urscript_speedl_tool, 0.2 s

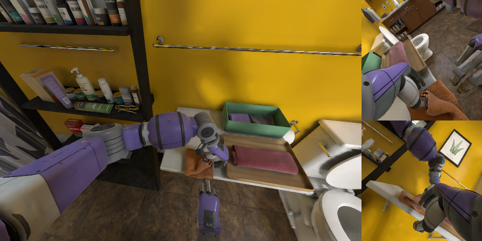R 84 515 143, 11 69 71, 11 -72 69, 44, tips 15 17 124, 24 77 126, 6 76 125, -10 40 66. L 134 501 244, -21 98 3, -97 -21 15, 30, tips 15 -24 125, 24 -69 125, 6 -69 125, -10 -40 66. Base. Head 9 45. Camera 534, 0 70 71, 100 0 0

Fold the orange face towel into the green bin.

speedl(in_tool([0.000, 0.000, 0.000, 0.00, 0.00, 0.00]), a=5) # right
rq_move(136) # right
set_thumb([0.000, 0.000, 0.000]) # right
set_index([0.000, 0.000, 0.000]) # right
set_middle([0.000, 0.000, 0.000]) # right
set_ring([0.000, 0.000, 0.000]) # right
speedl(in_tool([0.023, -0.006, -0.004, 0.00, 0.00, 0.00]), a=5) # left
rq_move(174) # left
set_thumb([0.000, 0.000, 0.000]) # left
set_index([0.000, 0.000, 0.000]) # left
set_middle([0.000, 0.000, 0.000]) # left
set_ring([0.000, 0.000, 0.000]) # left
set_base([0.000, 0.000, 0.00])
set_head([0.00, 0.00])
